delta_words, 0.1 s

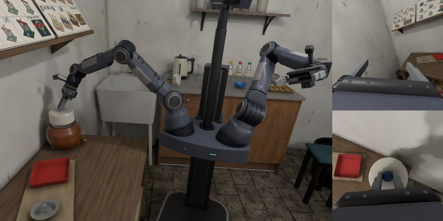R -550 519 1142, -44 87 -23, -46 1 89, 29. L 441 189 731, -76 7 -64, -56 41 72, 110. Base. Camera 756, 2 41 91, 100 -6 0

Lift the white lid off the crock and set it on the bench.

R right 10 up 42 near 10 ccw 1 close 29 L right 0 tipaway 0 B500500500
